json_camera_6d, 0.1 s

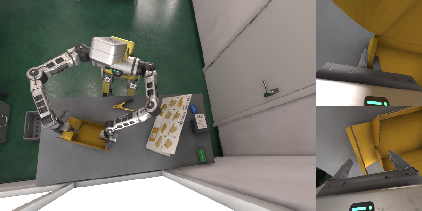R -591 155 1097, -2 34 94, 97 23 -6, 104. L -355 272 1165, -28 69 66, -95 -29 -10, 10. Base. Camera 1268, 19 -29 -94
{"right": {"position": [-0.591, 0.155, 1.097], "rotation": [0.240, -0.912, 0.333, 0.971, 0.232, -0.063], "gripper": 0.104}, "left": {"position": [-0.355, 0.272, 1.165], "rotation": [-0.124, 0.661, -0.740, -0.951, -0.292, -0.101], "gripper": 0.010}, "base": [0.000, 0.000, 0.000]}

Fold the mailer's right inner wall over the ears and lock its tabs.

{"right": {"position": [-0.592, 0.169, 1.132], "rotation": [0.241, -0.912, 0.332, 0.970, 0.224, -0.090], "gripper": 0.104}, "left": {"position": [-0.356, 0.276, 1.176], "rotation": [-0.127, 0.668, -0.733, -0.951, -0.292, -0.102], "gripper": 0.008}, "base": [0.000, 0.000, 0.000]}
